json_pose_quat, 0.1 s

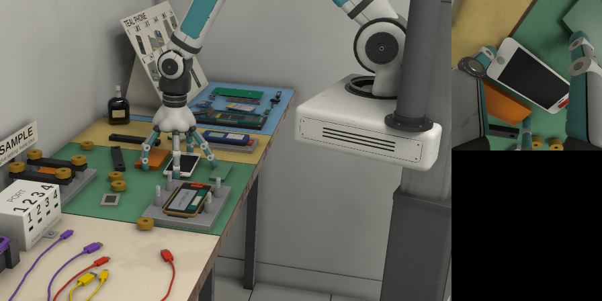R 525 119 17, 2 0 -100, -7 100 0, 145, tips 0 -83 147, 98 -32 140, 48 69 146, -44 60 149, -98 -32 141. Base. Camera -336 1358 654, 46 -80 -37, -86 -51 3
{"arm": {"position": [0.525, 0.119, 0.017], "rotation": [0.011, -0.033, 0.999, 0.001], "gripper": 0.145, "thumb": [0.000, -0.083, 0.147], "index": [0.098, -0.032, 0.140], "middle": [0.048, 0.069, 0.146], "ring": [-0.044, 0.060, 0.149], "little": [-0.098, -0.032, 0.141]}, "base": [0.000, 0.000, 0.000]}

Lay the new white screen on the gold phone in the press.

{"arm": {"position": [0.524, 0.120, 0.016], "rotation": [0.008, -0.034, 0.999, 0.002], "gripper": 0.130, "thumb": [0.000, -0.076, 0.148], "index": [0.093, -0.030, 0.143], "middle": [0.044, 0.059, 0.149], "ring": [-0.043, 0.060, 0.149], "little": [-0.099, -0.033, 0.140]}}
